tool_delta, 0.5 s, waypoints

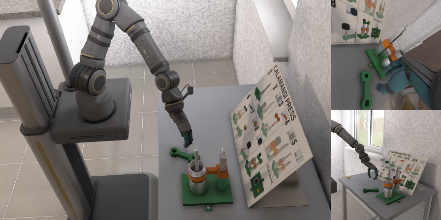R -4 964 804, 0 100 0, 34 0 -94, 30, tips 13 18 104, 18 60 106, 3 61 105. Base. Camera 1896, -5 71 70, 100 8 0

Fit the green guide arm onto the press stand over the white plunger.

R501500543499500586501t500500500i500500500m500500500 B500500500
